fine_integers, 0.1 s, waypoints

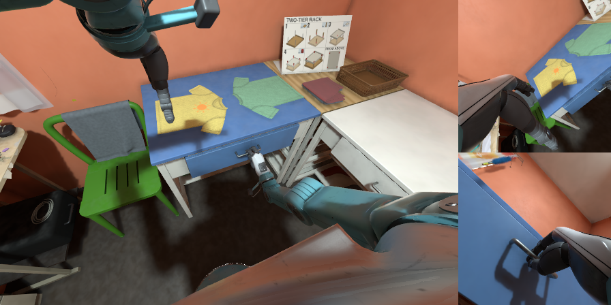R 574 -297 695, 94 0 -34, 34 0 94, 0, tips 14 45 122, 21 50 124, 3 46 122. L 458 -16 1133, 0 0 -100, -100 0 0, 96, tips 15 12 123, 21 -106 124, 4 -106 125. Base. Head -22 52. Camera 153 -28 1320, 57 -23 -79, -37 -93 0
57383,-29677,69467,14638,14632,10259,0,1361,4468,12239,2094,4966,12387,324,4611,12211,45847,-1633,113330,22214,-22207,-8,9600,1517,1195,12311,2122,-10563,12425,405,-10616,12530,0,0,0,-3836,9074

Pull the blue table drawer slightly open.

52692,-29723,69744,14612,14625,10258,34,1924,7205,10750,1921,3155,11429,461,4067,11884,45781,-1646,113358,22218,-22212,-2,9600,1517,1195,12311,2122,-10563,12425,405,-10616,12530,66,-4,1,-3870,9071
